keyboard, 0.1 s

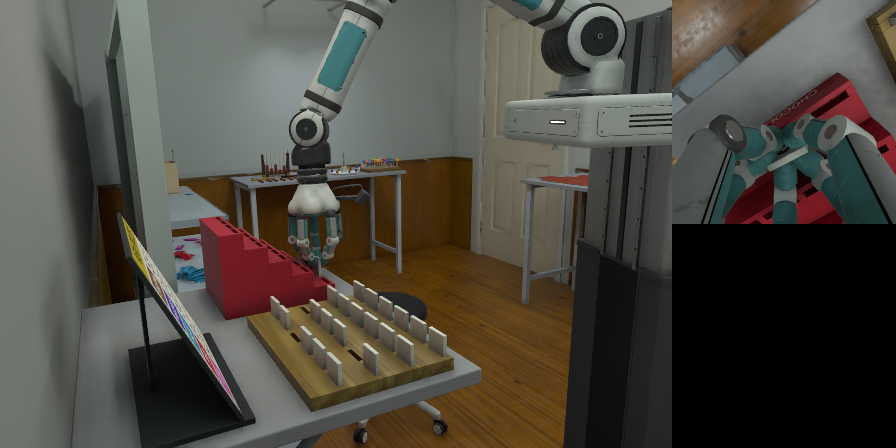R -47 279 958, 2 100 -8, -90 -2 -43, 12, tips 0 -13 145, 13 -6 146, 8 12 146, -7 12 146, -12 -6 146. Camera 324, -1 22 98, 100 3 0

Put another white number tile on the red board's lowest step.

> d1 f1 s1 i1 j1 x12
